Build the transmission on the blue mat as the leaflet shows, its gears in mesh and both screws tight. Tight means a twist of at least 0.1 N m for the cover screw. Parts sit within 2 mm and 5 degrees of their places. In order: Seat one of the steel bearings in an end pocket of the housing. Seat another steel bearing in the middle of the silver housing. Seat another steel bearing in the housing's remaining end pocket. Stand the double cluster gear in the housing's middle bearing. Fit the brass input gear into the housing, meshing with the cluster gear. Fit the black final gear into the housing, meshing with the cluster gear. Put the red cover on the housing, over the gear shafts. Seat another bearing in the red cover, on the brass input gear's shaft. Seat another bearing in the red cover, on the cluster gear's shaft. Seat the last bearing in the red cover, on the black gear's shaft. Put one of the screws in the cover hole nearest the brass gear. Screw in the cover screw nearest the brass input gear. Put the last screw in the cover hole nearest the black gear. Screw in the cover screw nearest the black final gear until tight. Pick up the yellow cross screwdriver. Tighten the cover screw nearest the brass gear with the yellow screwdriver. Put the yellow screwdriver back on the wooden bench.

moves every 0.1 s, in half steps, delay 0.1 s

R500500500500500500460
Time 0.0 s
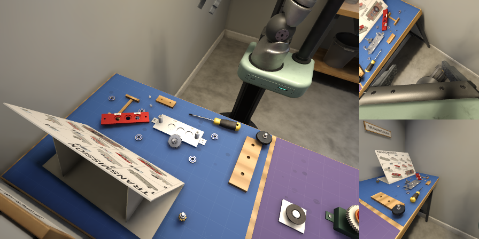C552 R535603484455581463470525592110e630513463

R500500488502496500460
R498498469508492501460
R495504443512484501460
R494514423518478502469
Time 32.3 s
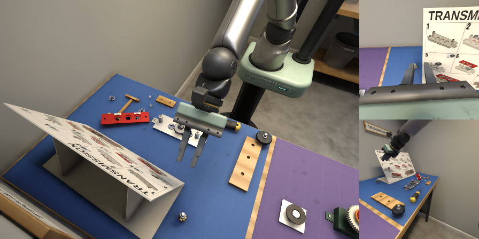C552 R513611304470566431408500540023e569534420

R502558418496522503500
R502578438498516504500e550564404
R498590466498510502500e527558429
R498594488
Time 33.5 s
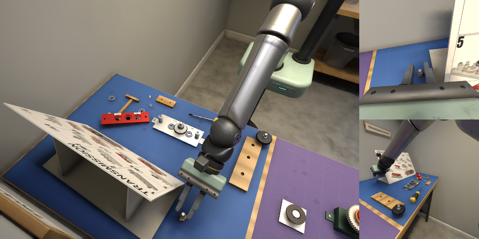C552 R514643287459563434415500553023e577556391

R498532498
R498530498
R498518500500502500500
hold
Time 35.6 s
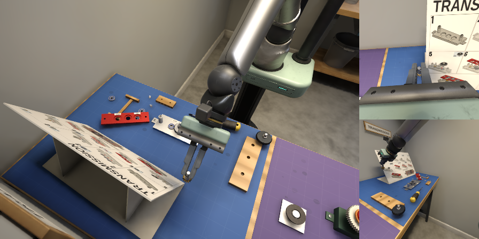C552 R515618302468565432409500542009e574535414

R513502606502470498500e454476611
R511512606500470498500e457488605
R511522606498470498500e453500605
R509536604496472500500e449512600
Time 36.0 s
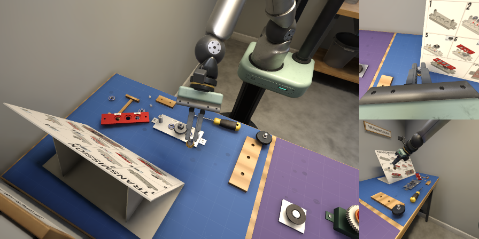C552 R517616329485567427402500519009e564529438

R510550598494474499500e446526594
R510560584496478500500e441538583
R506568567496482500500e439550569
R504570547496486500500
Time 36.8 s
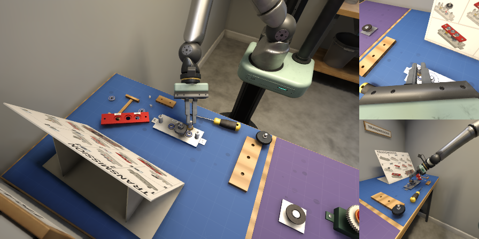C552 R520640357505563422400500493009e542545468

hold
hold
hold
hold
R500504500
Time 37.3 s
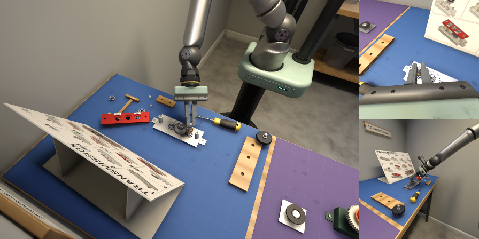C552 R520643357505563423400500494009e540547468

R500508500
R500508500
R500508500
R500508500
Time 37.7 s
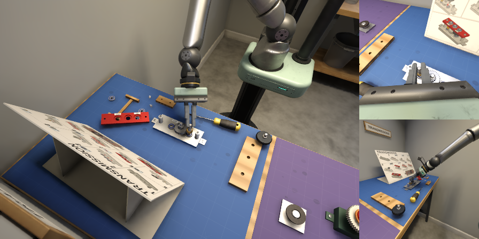C552 R520644357505563423400500494009e539548468

R500508500
R500510500
R500510500
R500506500
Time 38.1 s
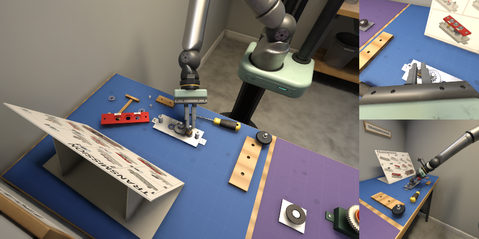C552 R520646357505563423400500494009e538550469

hold
hold
R500502500500500500510
R500502500500500500509
hold
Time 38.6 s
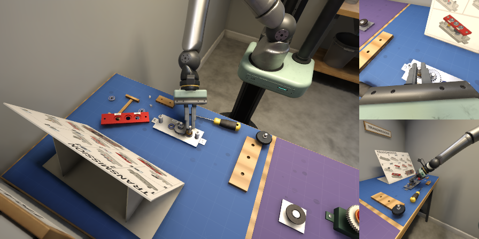C552 R520647357505563422400500494010e537551469

hold
R500488500
R500468500
R522458501502494500500
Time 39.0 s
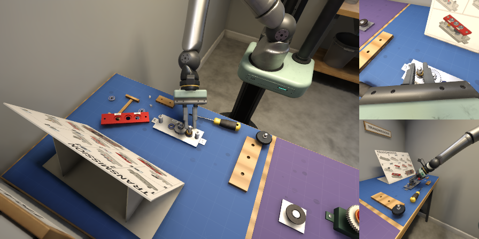C552 R520646357505563422400500494018e538550469

R559460497504484500500
R589472495504476500505
R605484495504472500500
R614494494504470500500
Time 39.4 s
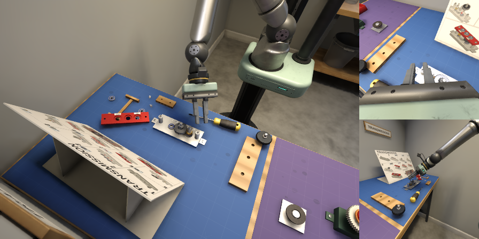C552 R529638357511564424401500485018e547540465

R618500493502468500500e512486483
R616504494500470500500e504496484
R615506496500470498500e498502482
R614508494500470498500
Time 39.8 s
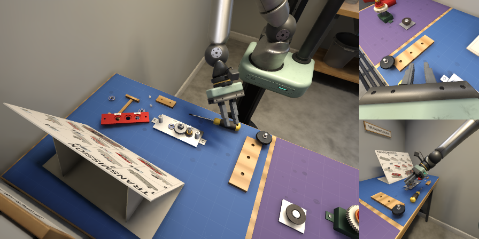C552 R557637355529566431408499461023e550536461

R603510495498472498500
R591512497496476498500
R573514497496480498500
R551516498496486498500
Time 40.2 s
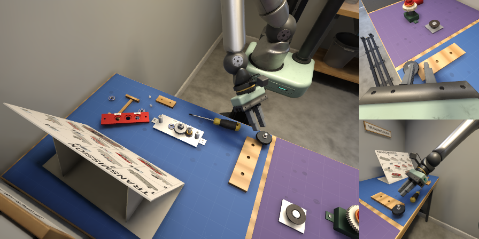C552 R581639354544565437418500443023e547539456

R531516498498492498500
R514512500
R504506500500498500500
R500500500
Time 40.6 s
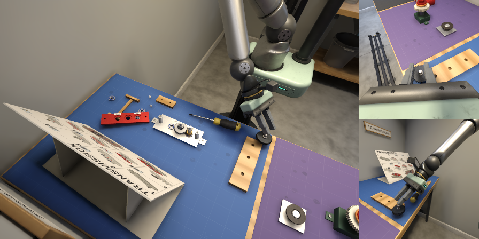C552 R588643354549563440422500437023e543544453

hold
hold
R498516500
R498532498
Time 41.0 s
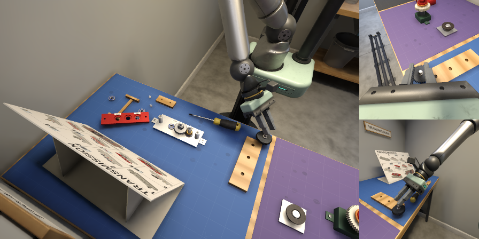C552 R589643354549563440423500436023e543544453

R498530498
R498518500
hold
hold
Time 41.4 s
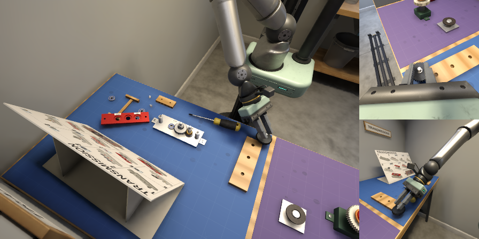C552 R588648354550563440423500436023e539550452

R500500500500500500477
hold
hold
hold
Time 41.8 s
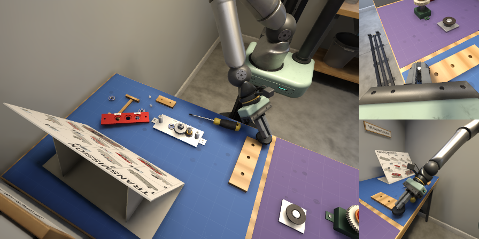C552 R588649354550563440423500436009e538550452

R500496500
R500480500
R496462501500502500500
R471452504502506500500
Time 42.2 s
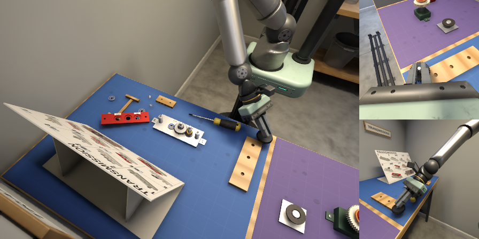C552 R588646354549563440423500436009e540548452

R440450509502512502500
R418458512502516502500
R406466512502520500500e532470532
R400474512502520500500e523480527
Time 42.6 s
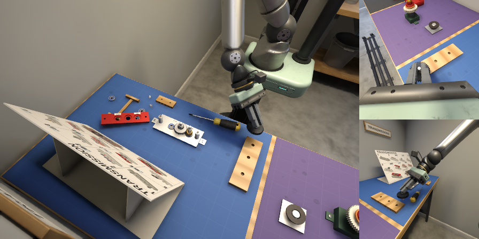C552 R574636356542565437417500445009e551536457

R397478515502520502500e520482521
R398480513502522502500e514488518
R398480513500522502500
R398484513500522500500
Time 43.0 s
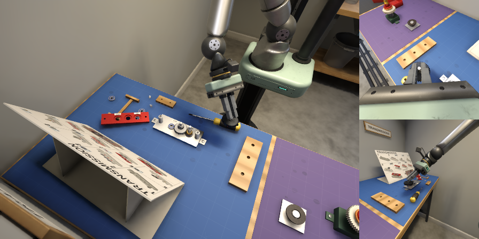C552 R551631359531566432409500459009e555532462

R398486513500522500500
R396490513498522500500
R395492515496522500500
R395498515496522500500
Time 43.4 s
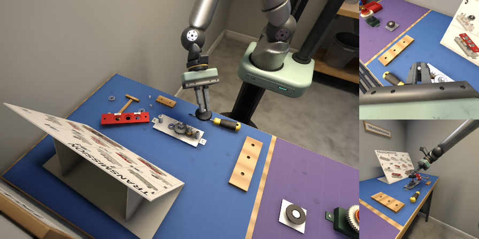C552 R528628362520565427403500474009e555533464

R400508514496522500500
R412524511496520500500e460536513
R430540509498514500500e456544515
R461548507498508500500e460542511
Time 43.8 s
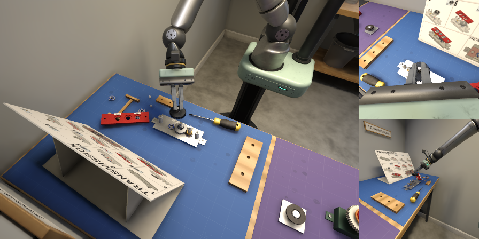C552 R507632365508563423401500489009e548539467

R488548502
R500536500
R502524500
R502512500
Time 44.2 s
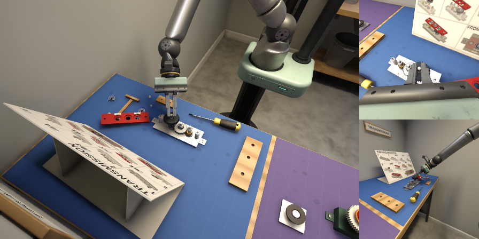C552 R504641366507563422400500492009e541547468

R500502500
hold
hold
R500504500
R500508500
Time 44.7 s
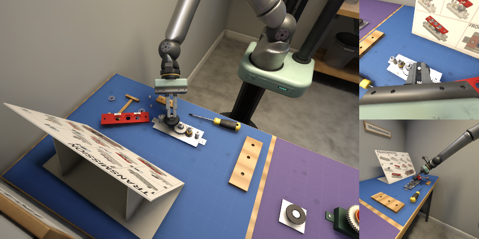C552 R504643366507563422400500492009e540548468

R500508500
R500506500
R500506500
R500508500
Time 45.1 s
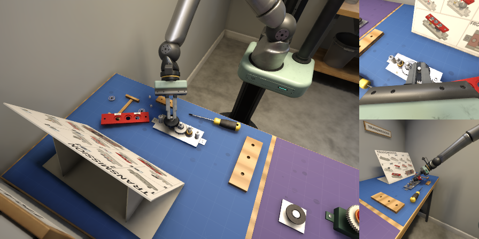C552 R504644365507563422400500492009e539549468

R502510500
R502510500
R500506500500500500500
hold
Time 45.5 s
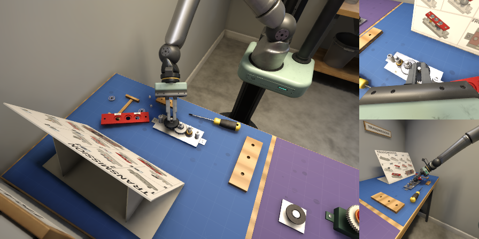C552 R504646365507563422400500492009e537551469

hold
R500502500500500500510
R500502500500500500509
hold
hold
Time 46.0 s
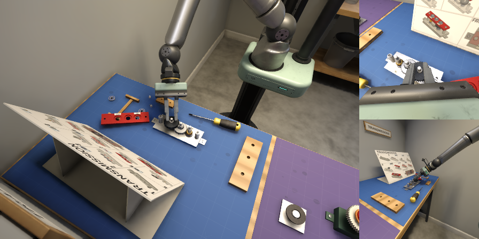C552 R504647365507563422400500492019e537551469

R500488500
R500468500
R492460503505494509500
R475466505513484526500
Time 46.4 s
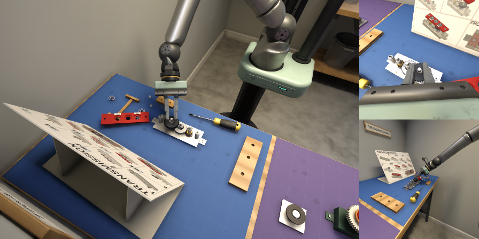C552 R504645365507563422400500492018e539548468

R461478507520474537540
R457492509525468541540
R453500508527466542523
R453504508529464540500
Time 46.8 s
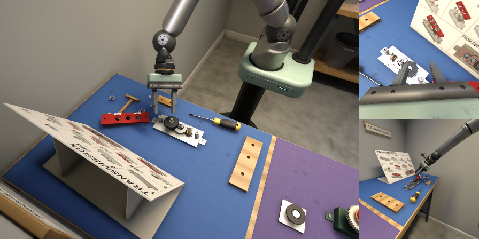C552 R497639367503574433406478473058e545541459

R452506510530462538500
R452508510530460536500
R452510510530458534500
R453510508530456532500
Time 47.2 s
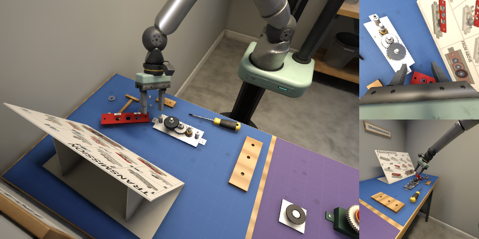C552 R487639369497585448425464445059e547541448

R451510508532456530500e491522463
R450512510533456526500e489526462
R452514510533456522500e489530458
R453514508533454522500e487534458
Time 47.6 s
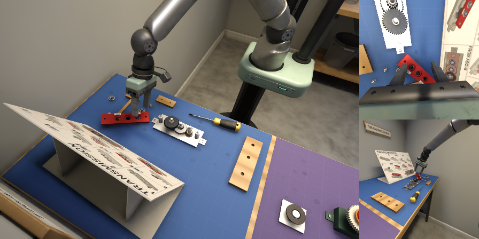C552 R475642371489595470462469413059e545546439

R455516508534456518500
R457518509534458514500
R463518507529464512500
R471516506523470509500
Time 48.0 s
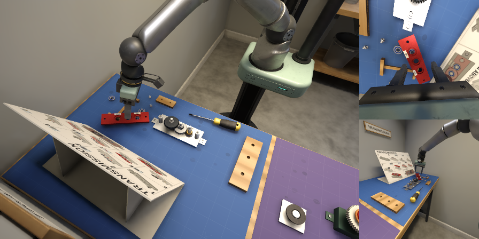C552 R465646373483598491498491400059e542554430

R477516505517478506500
R486516500512486503500
R492512501506494503500
hold
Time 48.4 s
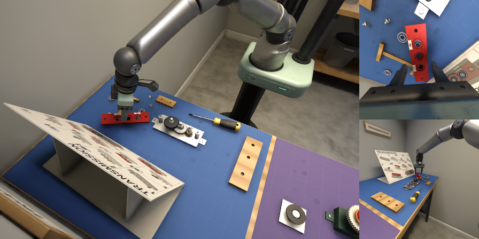C552 R460649374479598501516505401059e540560425

R500500500500500500500
hold
R500500500
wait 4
R502496498
R502494496
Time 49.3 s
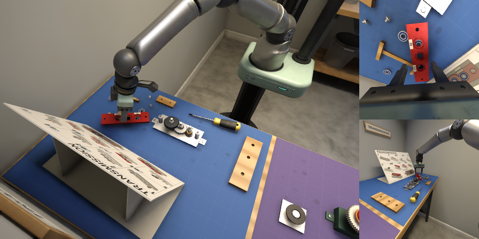C552 R459650374478598502517506402059e539561425

R502494498500498500500
hold
R500500500
hold
